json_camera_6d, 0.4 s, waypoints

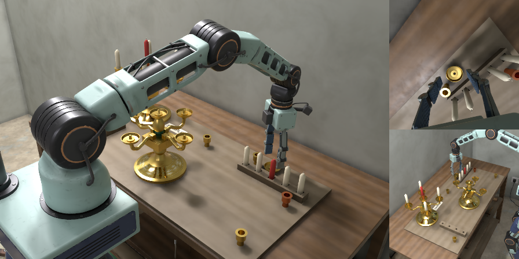R 254 83 1322, -1 86 51, 27 50 -82, 74. Base. Camera 1613, 1 -86 -51
{"arm": {"position": [0.254, 0.083, 1.322], "rotation": [0.962, -0.129, 0.243, 0.274, 0.498, -0.823], "gripper": 0.074}, "base": [0.000, 0.000, 0.000]}

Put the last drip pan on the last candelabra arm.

{"arm": {"position": [0.254, 0.108, 1.335], "rotation": [0.962, -0.129, 0.242, 0.274, 0.498, -0.823], "gripper": 0.074}, "base": [0.000, 0.000, 0.000]}
